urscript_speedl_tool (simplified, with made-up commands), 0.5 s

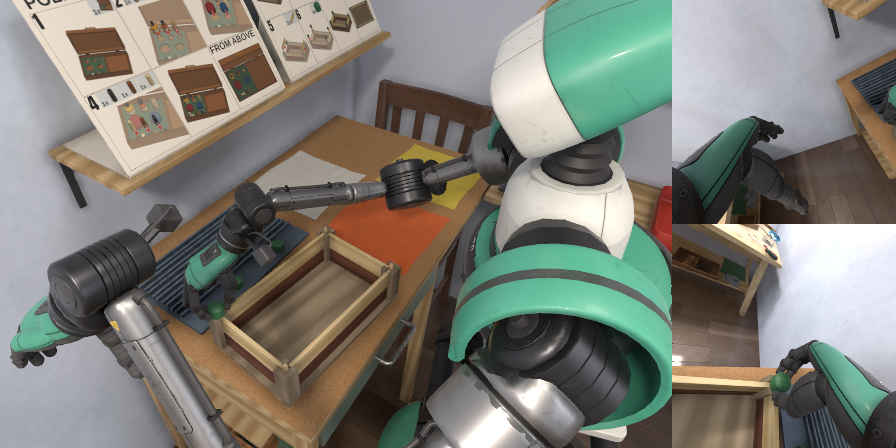R -224 676 551, 1 100 -3, -90 0 -43, 21, tips 15 29 124, 24 66 125, 6 64 124, -10 43 56, -22 42 51. L -288 474 316, 0 100 0, 94 0 -33, 96, tips 15 12 123, 21 -106 124, 4 -106 125, -13 -107 122, -28 -104 102. Base. Camera 1585, 0 65 76, 100 0 0

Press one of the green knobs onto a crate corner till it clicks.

right: speedl(in_tool([0.000, 0.001, 0.009, 0.00, 0.00, 0.00]), a=5)
right: rq_move(241)
right: set_thumb([-0.001, 0.005, -0.002])
right: set_index([-0.001, -0.005, -0.002])
right: set_middle([-0.001, -0.003, -0.001])
right: set_ring([0.000, 0.000, 0.000])
right: set_little([0.000, 0.000, 0.000])
left: speedl(in_tool([0.000, 0.000, 0.000, 0.00, 0.00, 0.00]), a=5)
left: rq_move(0)
left: set_thumb([0.000, 0.000, 0.000])
left: set_index([0.000, 0.000, 0.000])
left: set_middle([0.000, 0.000, 0.000])
left: set_ring([0.000, 0.000, 0.000])
left: set_little([0.000, 0.000, 0.000])
set_base([0.000, 0.000, 0.000])
